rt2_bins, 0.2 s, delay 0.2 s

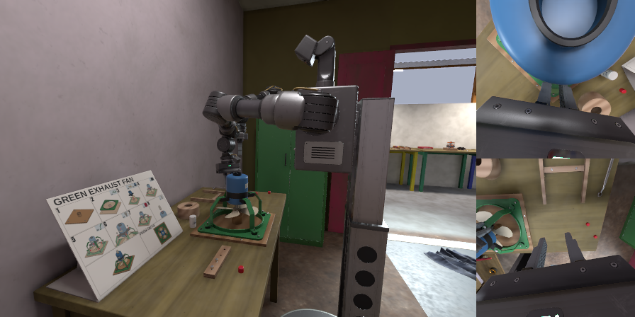R 495 -300 302, 0 0 -100, 27 -96 0, 36. L 459 -48 162, -12 10 -99, 75 66 -3, 16. Base. Camera 51 950 459, 34 -93 -14, -94 -34 0

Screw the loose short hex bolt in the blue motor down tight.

0 128 128 128 128 128 128 171 129 128 128 131 125 152 235 128 128 128
